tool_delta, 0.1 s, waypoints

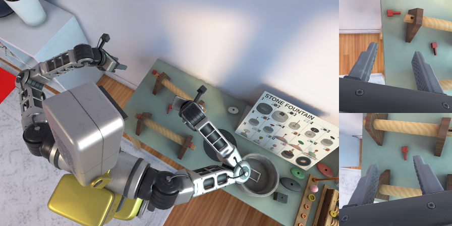R 81 821 357, -8 81 57, 93 26 -24, 52. L -202 823 541, 44 82 36, 71 -7 -70, 52. Base. Camera 1141, 3 94 35, 100 -3 0

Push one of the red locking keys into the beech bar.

R503500514 L500500500500500500500 B500500500
